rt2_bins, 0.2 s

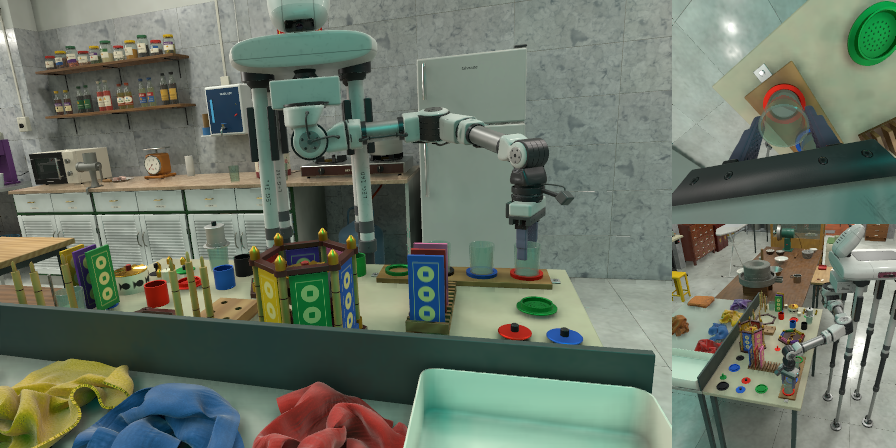R 575 501 75, 0 1 -100, 77 -64 0, 57. Base. Camera 1581 83 416, -97 -2 -24, 0 100 -8

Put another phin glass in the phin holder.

0 128 128 128 128 128 128 92 128 128 128
